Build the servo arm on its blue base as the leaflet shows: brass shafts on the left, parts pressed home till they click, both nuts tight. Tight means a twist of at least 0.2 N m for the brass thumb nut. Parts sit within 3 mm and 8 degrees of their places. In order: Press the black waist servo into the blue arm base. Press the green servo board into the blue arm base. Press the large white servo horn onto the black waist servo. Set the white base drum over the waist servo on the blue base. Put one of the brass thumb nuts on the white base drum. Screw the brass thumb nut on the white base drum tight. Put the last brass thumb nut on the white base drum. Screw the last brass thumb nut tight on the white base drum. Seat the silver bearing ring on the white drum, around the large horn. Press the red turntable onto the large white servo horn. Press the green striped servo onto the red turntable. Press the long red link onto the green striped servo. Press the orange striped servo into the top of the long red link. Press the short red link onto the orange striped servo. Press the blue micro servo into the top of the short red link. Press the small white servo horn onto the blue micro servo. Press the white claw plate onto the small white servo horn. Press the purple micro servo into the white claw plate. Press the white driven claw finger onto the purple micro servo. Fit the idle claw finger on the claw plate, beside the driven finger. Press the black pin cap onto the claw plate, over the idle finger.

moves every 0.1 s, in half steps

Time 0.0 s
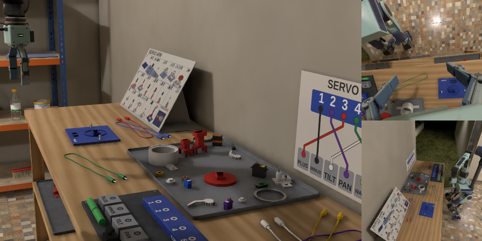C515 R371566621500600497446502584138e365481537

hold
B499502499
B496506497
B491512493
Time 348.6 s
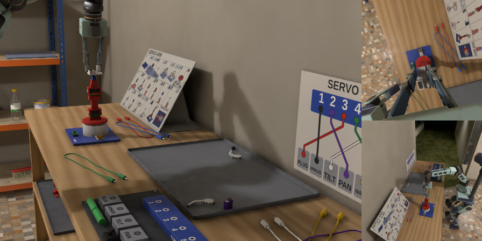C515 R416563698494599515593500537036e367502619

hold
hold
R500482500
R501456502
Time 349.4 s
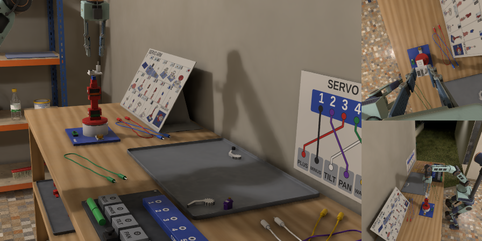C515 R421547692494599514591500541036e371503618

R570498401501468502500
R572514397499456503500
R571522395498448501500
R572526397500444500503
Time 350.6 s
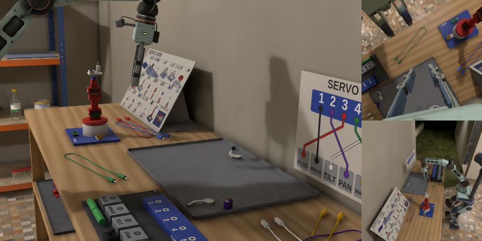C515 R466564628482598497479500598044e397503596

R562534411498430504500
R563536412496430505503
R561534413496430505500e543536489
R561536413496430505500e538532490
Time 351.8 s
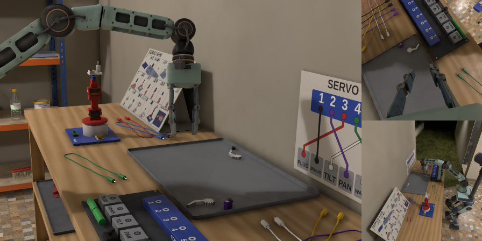C515 R507589568506594466402499480047e416516581

R570548405492436495500
R568548406494440494500
R568550406494442494500
R568552409496446493500
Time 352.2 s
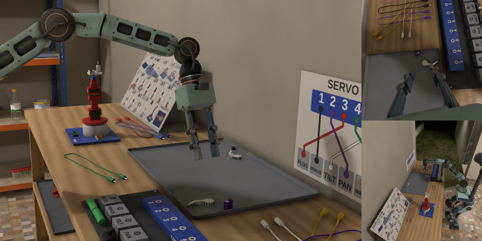C515 R522600548523592467420499440047e420518570

R562554415497456495500
R556550424498468497500
R543546444500480496500
R528538463
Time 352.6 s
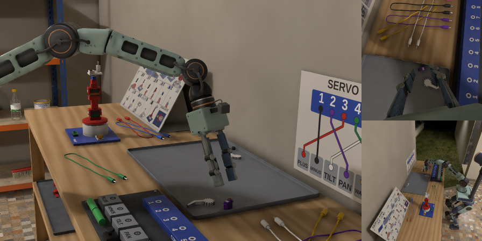C515 R533610533531591472434499425047e425527559

R517528482
R508520495
R502512499
hold
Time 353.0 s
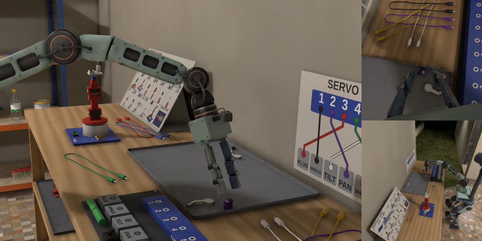C515 R534614531532591472434500425047e427531557

hold
hold
R499510503
R500522504
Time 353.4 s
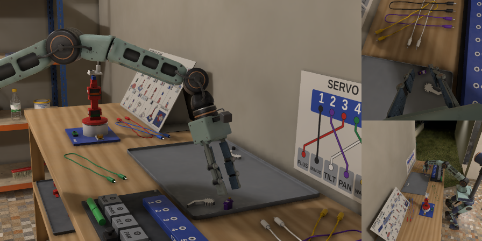C515 R534615532532591472434500425047e427531557

R503530505
R503530505
R502526503
R501524502
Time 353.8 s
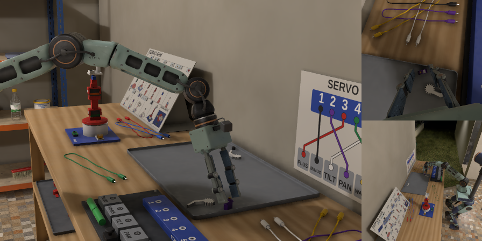C515 R535621533532591472434500425047e428534558

R500518500
R500512500
hold
hold
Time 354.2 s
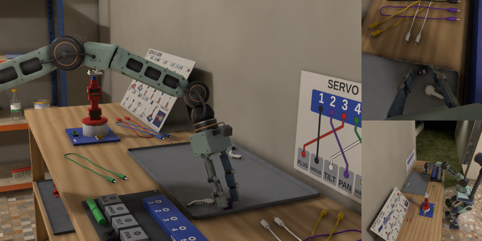C515 R535624533532591472434500425047e429535558

R500500500500500500460
R500500500500500500460
R500500500500500500460
R500500500500500500461
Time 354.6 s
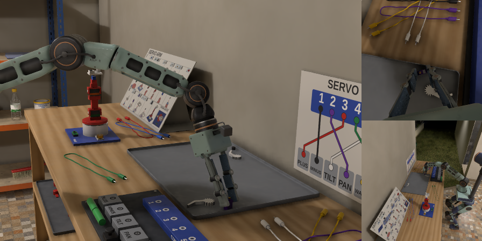C515 R535623533532590472434500425030e429535558

hold
hold
hold
hold
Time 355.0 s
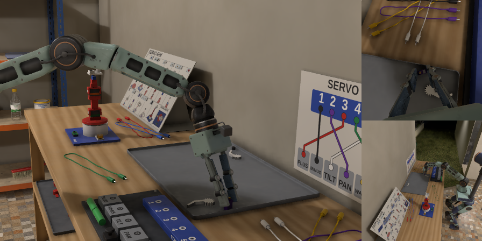C515 R535623533532590472434500425030e429535558

R498478504
R492454510
R476436532500498500500
R458434553501496502500
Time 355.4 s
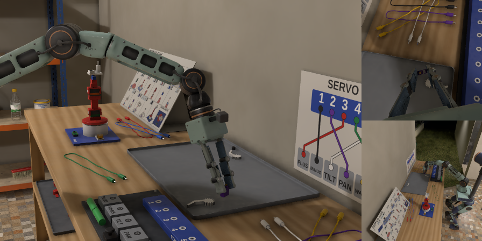C515 R531614537533590472435500424030e426528559

R443436570501490502500
R433438581499486503500
R427440587499484503500
R427444590499484503500
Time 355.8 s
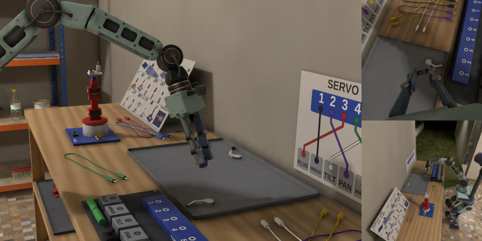C515 R517600555535590476443500418030e412508566

R425448591501482502500
R424450593501480502500
R424452593501478502500
R426454595499478503500e429454519
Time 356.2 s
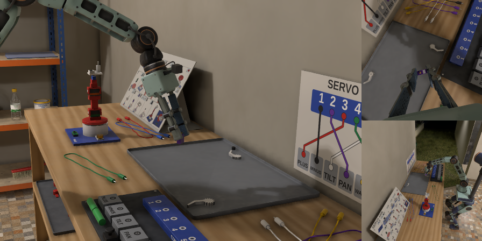C515 R500590575539590481457500410030e396495570

R424454596499476503500e431460518
R426456595499476503500
R424456596501476502500
R424458593501476502500
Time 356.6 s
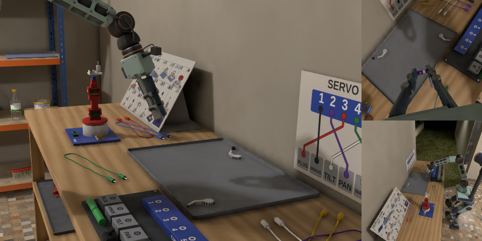C515 R484580595542590488473500404030e380487573

R423460595501474502500
R422460597499474503500
R423460599499476503500
R423460599501476502500
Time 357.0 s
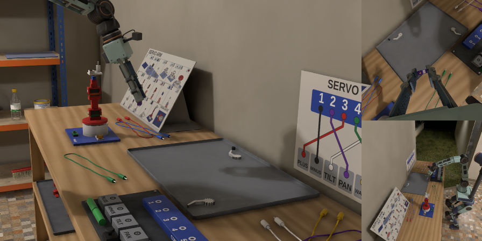C515 R467571616543590496492499400030e368483573

R424462596501474502500
R424464596501476502500
R424466596501476502500
R424464596501476502500
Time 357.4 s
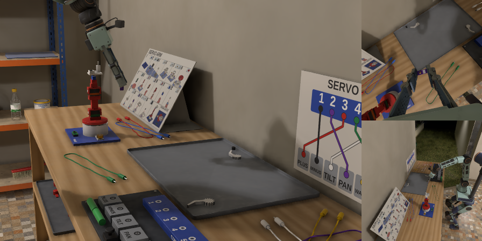C515 R450564637542590504510500401030e361481573

R422464597501478502500
R420468598501478502500
R422470597500480500500
R422472597500480500500
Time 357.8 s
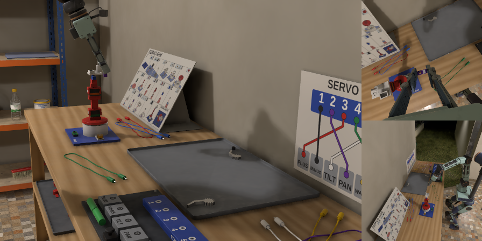C515 R432556658541591510526499403030e359481576

R422474597500482500500
R422476597501484502500
R426482592501486502500
R434488583500490500500
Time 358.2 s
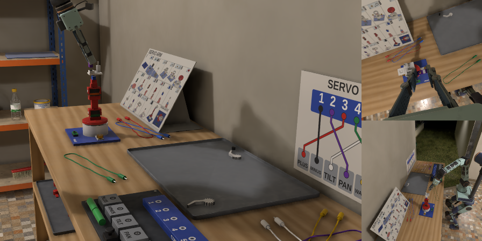C515 R416552678539591515536499407030e362483583

R450498563
R465508542
R482514521
R494516506
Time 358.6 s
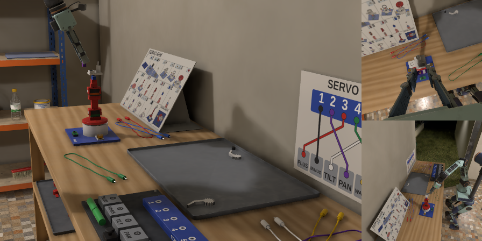C515 R409553686539591515537499407030e364485590

hold
hold
R502500499
hold
hold
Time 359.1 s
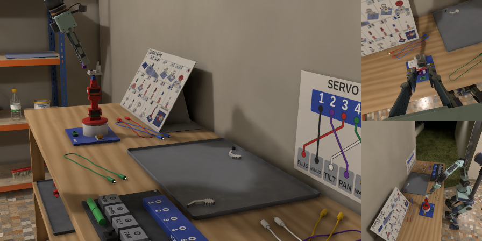C515 R409554686539591515537499407030e364485590

R509500504
R519502507
R524504508
R524504508
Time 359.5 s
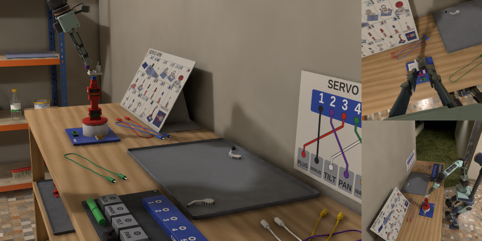C515 R413555687539591515537499407030e366486591

R520502506
R514502503
hold
R501500502
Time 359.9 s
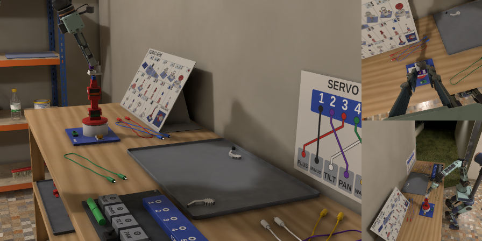C515 R416555688539591515537499407030e367487592

hold
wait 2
R499504498
R497506499
R497508499
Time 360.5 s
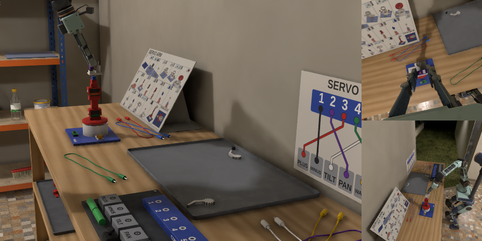C515 R416556688539591515537499407030e367487592

R500508500
R500510500
R500510500
R500508500
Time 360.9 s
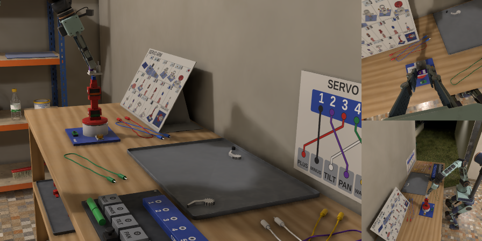C515 R416558688539591515537499407030e367487593

R500506500
R500504500
hold
hold
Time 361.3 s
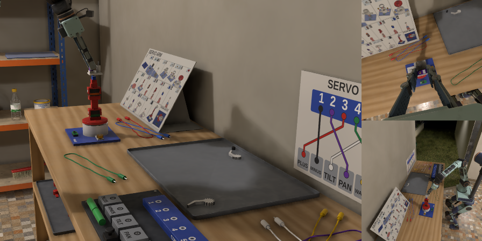C515 R416559688539591515537499407030e367487593

R500512500
R502524499
R502530499501500502500
R501532502
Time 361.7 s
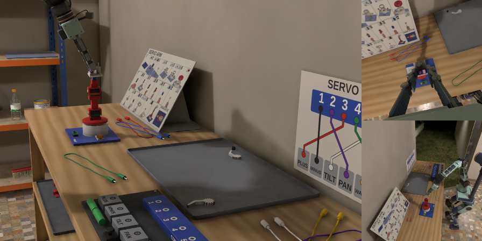C515 R416560688540590517537501407030e367487592

R501530502
hold
R499512503
R499498503
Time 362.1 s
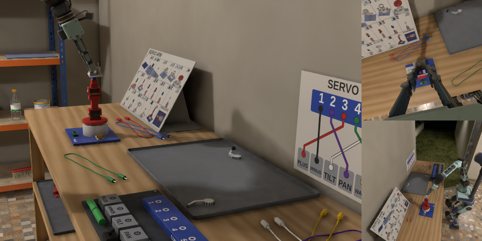C515 R416560688540590516537501407030e367487592

R499492503
R498490501
hold
R501496502
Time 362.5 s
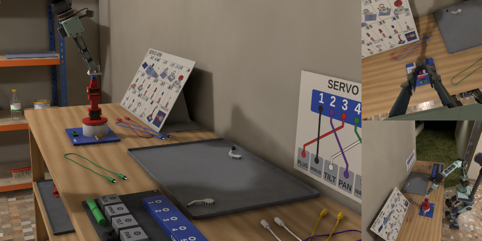C515 R415559688539591516537500407029e367487592

hold
R500500500
hold
hold
hold
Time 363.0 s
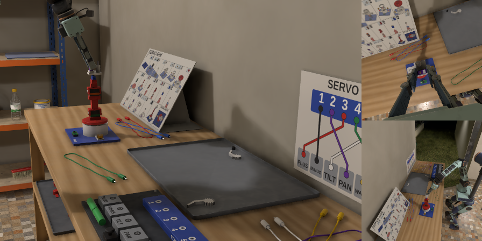C515 R416558688539591516537500407029e367487592

hold
R500502500
hold
R500504500
R500504500
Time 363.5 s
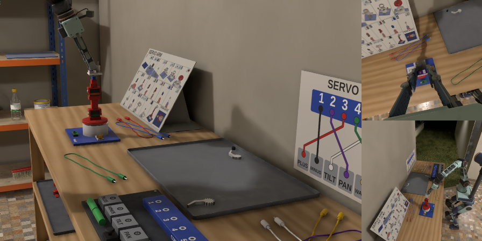C515 R416559688539591516537500407029e367487592

R500504500
hold
hold
R501514502
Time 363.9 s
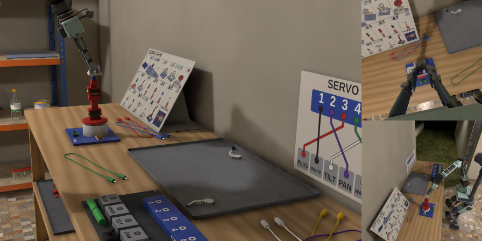C515 R416559688539591516537500407029e367487592

R501524502
R501530502
R501534502
R501532502
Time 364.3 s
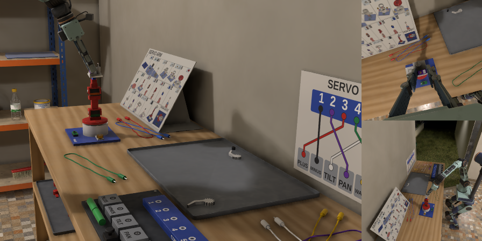C515 R416561688540590517537501407029e367487592

R501526502
R499512503
R499496503
R499488503
